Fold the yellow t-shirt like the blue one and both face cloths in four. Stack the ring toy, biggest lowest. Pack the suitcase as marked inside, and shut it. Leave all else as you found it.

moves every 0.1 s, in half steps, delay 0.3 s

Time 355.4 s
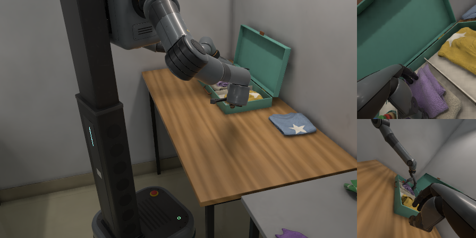C529 R548652561507587550511450586021t517528623i525566624m506565625r486568621e503569460 L554668660500600500402500482081t514502624i528405625m506405625r483405621e442602650

L500480500
L499456498
L501444496
L500446494
L502458489
L505474477
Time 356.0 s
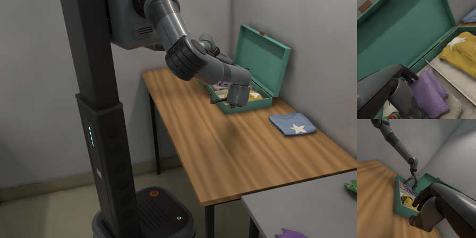C529 R548652561507587550512450586021t517528623i525566624m506565625r486568621e503569460 L554662659500600500402500482081t514502624i528405625m506405625r483405621e441602651

L511484456
L516488435
L521492419e523506473
L522494408
L521496406e530500475
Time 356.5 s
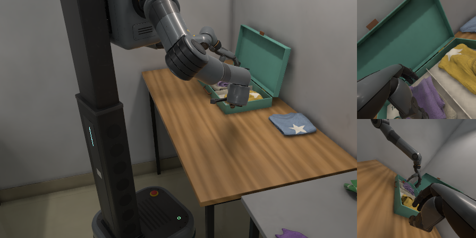C529 R548652561507587550512450586021t517528623i525566624m506565625r486568621e503569460 L556653652500600500402500482081t514502624i528405625m506405625r483405621e441602651

L522498408e533492487
L524502408e540486493
L522508410e540490480
L519510418
L515512432
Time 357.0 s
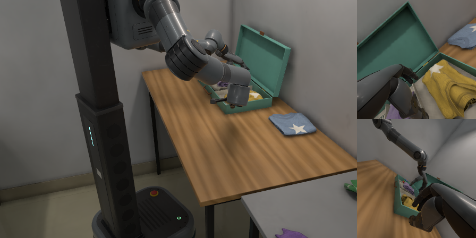C529 R548652561507587550512450586021t517528623i525566624m506565625r486568621e503569460 L561652628500600500402500482081t514502624i528405625m506405625r483405621e449603644

L510516454
L506522475
L502538489
L502552493
L501558497
